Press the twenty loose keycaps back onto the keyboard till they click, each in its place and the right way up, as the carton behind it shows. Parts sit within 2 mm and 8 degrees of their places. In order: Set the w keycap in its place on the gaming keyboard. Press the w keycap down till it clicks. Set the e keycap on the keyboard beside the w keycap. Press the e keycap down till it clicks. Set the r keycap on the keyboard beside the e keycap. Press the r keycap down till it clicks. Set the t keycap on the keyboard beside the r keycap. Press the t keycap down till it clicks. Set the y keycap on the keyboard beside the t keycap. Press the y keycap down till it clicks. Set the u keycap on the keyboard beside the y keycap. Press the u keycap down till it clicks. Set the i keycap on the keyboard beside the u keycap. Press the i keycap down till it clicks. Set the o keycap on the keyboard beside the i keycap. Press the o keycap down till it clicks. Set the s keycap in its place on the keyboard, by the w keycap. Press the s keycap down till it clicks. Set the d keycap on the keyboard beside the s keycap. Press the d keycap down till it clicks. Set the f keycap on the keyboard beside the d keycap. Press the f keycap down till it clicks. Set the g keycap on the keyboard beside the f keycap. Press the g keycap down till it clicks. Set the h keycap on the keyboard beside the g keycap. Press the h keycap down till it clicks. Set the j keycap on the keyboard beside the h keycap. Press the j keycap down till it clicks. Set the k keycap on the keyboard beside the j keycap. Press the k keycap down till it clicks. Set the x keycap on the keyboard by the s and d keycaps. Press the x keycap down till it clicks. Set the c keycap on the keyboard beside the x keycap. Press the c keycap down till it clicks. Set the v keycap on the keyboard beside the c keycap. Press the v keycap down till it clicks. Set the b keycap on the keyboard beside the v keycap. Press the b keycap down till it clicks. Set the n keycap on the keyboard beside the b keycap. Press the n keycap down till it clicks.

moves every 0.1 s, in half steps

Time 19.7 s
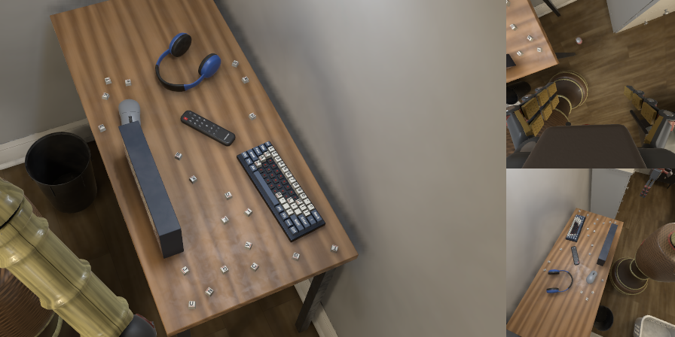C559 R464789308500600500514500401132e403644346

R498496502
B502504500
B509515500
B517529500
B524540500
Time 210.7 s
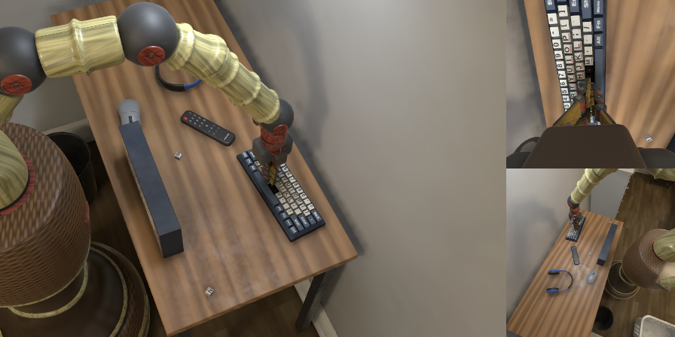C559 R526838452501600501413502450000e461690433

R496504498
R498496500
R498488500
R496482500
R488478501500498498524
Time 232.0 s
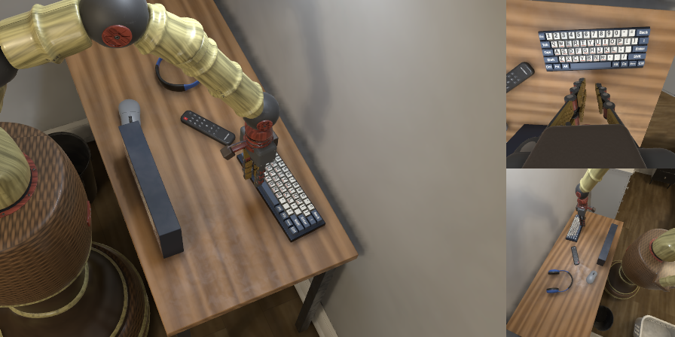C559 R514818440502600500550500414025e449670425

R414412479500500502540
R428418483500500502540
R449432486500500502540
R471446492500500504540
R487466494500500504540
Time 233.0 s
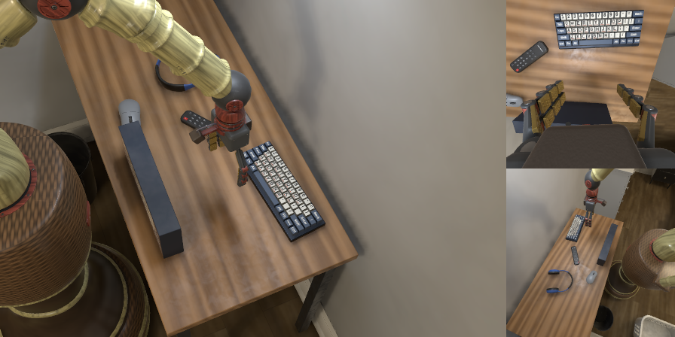C559 R499799437501600500550500414114e430652421

hold
hold
hold
hold
hold
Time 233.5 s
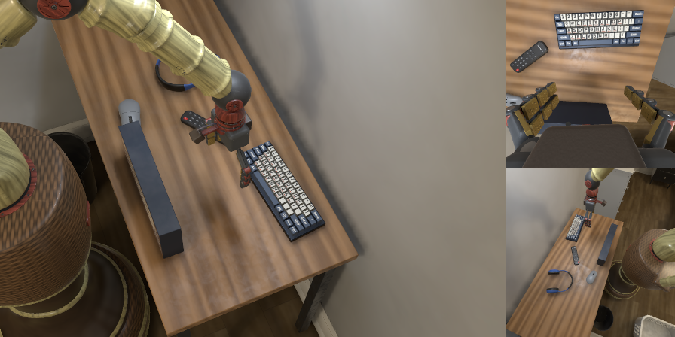C559 R499799437501600500550500414132e430652421

hold
hold
hold
hold
hold
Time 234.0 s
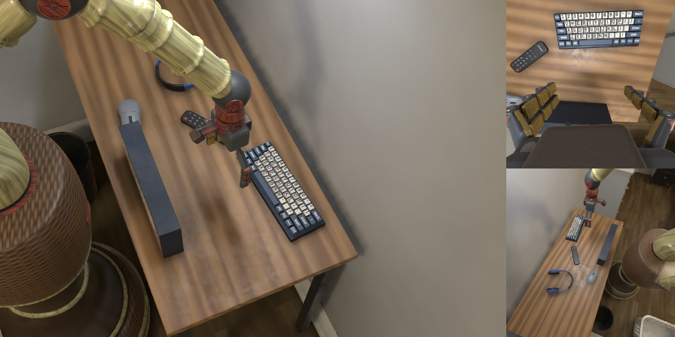C559 R499799437501600500550500414132e430652421

done
